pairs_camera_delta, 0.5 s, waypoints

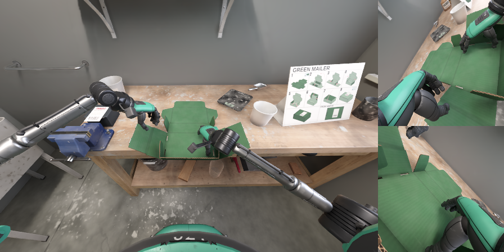R 69 79 592, -1 57 82, -26 -79 55, 96, tips 17 -10 122, 21 105 124, 4 105 126, -13 107 122, -28 104 102. L -164 -3 546, -1 70 71, -67 53 -53, 29, tips 15 -25 124, 21 -69 125, 4 -69 125, -12 -70 122, -28 -72 109. Base. Head 0 43. Camera 503, 0 -70 -72

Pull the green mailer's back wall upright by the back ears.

R: position x=-17 y=-6 z=+0 rotation rx=-7.2 ry=+1.8 rz=+1.8 thumb thumb_x=-2 thumb_y=-2 thumb_z=+1 index index_x=+0 index_y=+1 index_z=+0 middle middle_x=+0 middle_y=+1 middle_z=-1 little little_x=+0 little_y=+0 little_z=+0 | L: position x=+18 y=-37 z=+46 rotation rx=-1.0 ry=+14.6 rz=+15.9 grip=+1 thumb thumb_x=+0 thumb_y=+1 thumb_z=+0 index index_x=+0 index_y=-1 index_z=+0 middle middle_x=+0 middle_y=-1 middle_z=+0 ring ring_x=+0 ring_y=+0 ring_z=+0 little little_x=+0 little_y=+0 little_z=+0 | base forward=+0 left=+0 turn_left=+0.0
